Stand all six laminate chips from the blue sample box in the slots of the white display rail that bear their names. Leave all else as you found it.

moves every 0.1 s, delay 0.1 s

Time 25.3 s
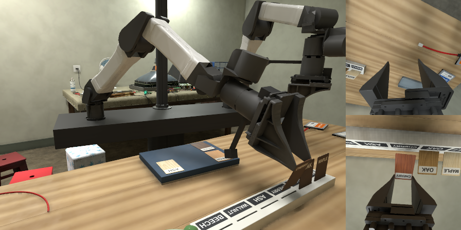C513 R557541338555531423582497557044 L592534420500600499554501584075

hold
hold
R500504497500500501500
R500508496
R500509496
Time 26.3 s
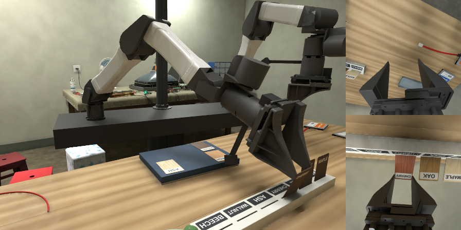C513 R557545336555532423582497557044 L592534420500600499554501584075

R498504500
hold
hold
R498505500501500501509
hold
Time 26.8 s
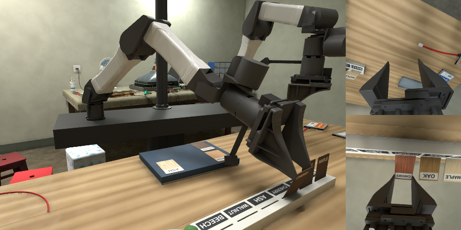C513 R557545336555531422582497557044 L592534420500600499554501584075

hold
R499504502501500502500
R500503506501500503500
R499504508502500504509
R496504508503500505500
R495506509503500505500
R493508510502500505500
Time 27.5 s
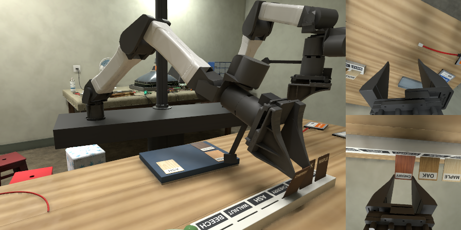C513 R557544338555532423582498557045 L592534420500600499554501584075

R493509509
R494509507
hold
R497504503
hold
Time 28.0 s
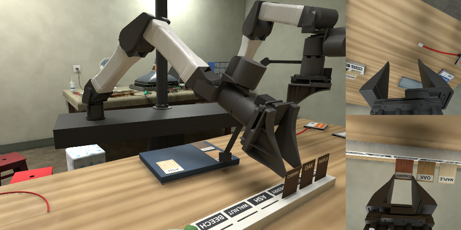C513 R555546341554535423582500557045 L592534420500600499554501584075

hold
R498503502501500502510
hold
hold
R499499502501500501500
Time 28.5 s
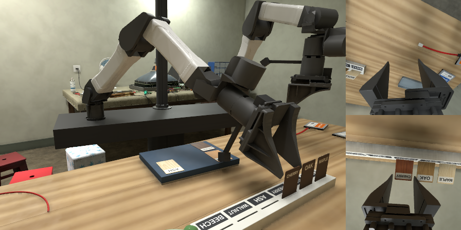C513 R555547341553536423582500557055 L592534420500600499554501584075

R498494504503500501500
R494491508506501503500
R489489514510501505500
R480491517514501507500
R474493520517502508500
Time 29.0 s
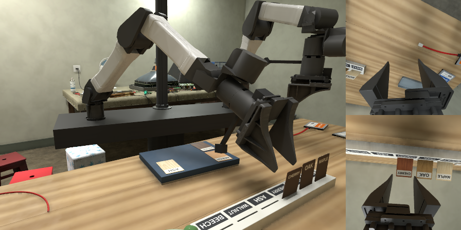C513 R552544344551543426583499556055 L592534420500600499554501584075

R469496521518502509500
R467498519518502509500
R465501517519501509500
R464502516519501510500
R464504515519501510500
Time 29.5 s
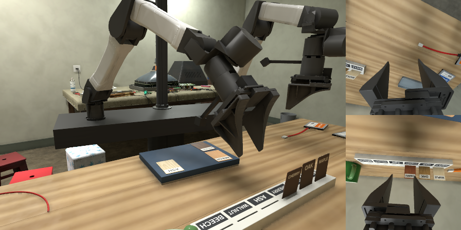C513 R538543353541569441584496554055 L592534420500600499554501584075

R463505514519502509500
R464506513519502509500
R465507512519502509500
R465509511519502510500
R465512511519501510500
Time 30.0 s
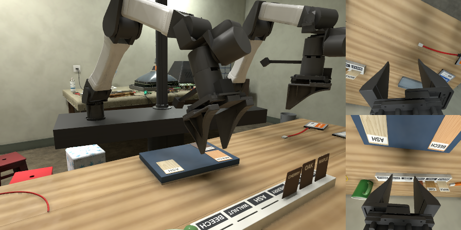C513 R522545359528589464586493550055 L592534420500600499554501584075

R466515510519501509500
R469516508518501509500
R474517507516501508500
R479517505513501507500
R485516503510501505500
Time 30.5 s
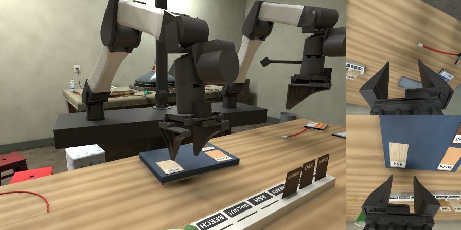C513 R507552363513599491588492546055 L592534420500600499554501584075

R492513502508500504500
R496508501
hold
R500501501
R500501501
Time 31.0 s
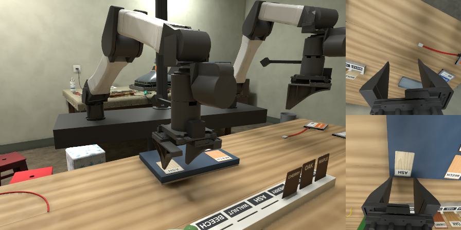C513 R503557363508600501589493545055 L592534420500600499554501584075

hold
R499504501
R499508501500500501500
R498513501
R496514501500501501500
R497511502501500501500
hold
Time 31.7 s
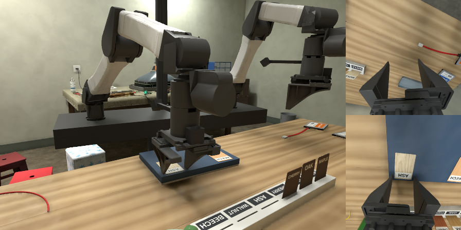C513 R502560363507600501589493545055 L592534420500600499554501584075

R498508502501500501482
hold
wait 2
R498506501
R499500501
R501494500500500500490
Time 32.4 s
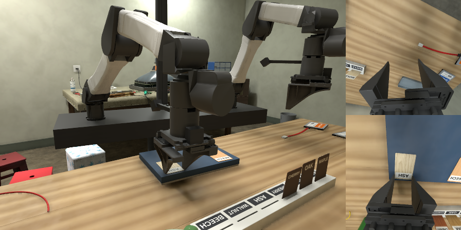C513 R502561364507600501589493544044 L592534420500600499554501584075

R503489499497500498500
R507484498494499497500
R513478492489499494500
R521476487486499492500
R526477482483499491500
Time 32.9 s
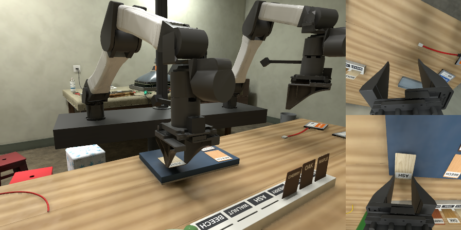C513 R505555363511599494589493546044 L592534420500600499554501584075

R530479480482499490500
R530481479481499490500
R530483478481499490500
R530486478481499490500
R529487478481499489500
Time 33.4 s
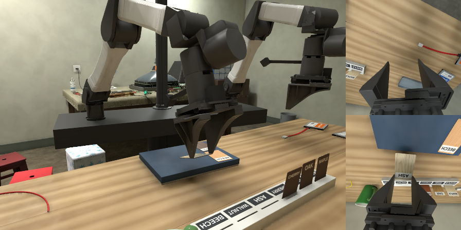C513 R518546354526591467587493550044 L592534420500600499554501584075

R528488479481499489500
R528489479481499489500
R527491479481499490500
R527493479481499490500
R526495479481498490500
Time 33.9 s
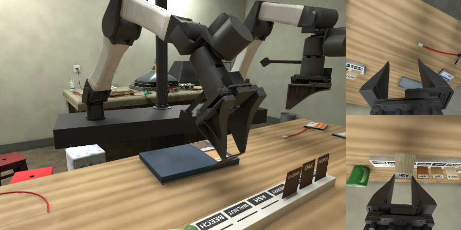C513 R531541344541571443584494553044 L592534420500600499554501584075

R525497479481498489500
R522500479482499490500
R517502480483499491500
R512504483486500492500
R509505486488499494500
